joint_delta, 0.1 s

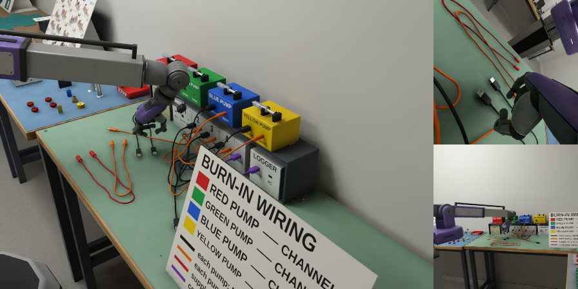R joints 0 79 285 10 -111 169, 711 27 851, 8 28 -96, -99 -9 -11, 9, tips 17 28 104, 18 68 105, 6 36 87, -9 32 78, -18 32 70. Torso joints 704. Base. Camera 699 -1198 1530, 15 85 -51, 98 -18 -1

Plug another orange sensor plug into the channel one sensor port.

R500500500502500505501t500499500i500499500m500500500r500499499l500500501 B500500500
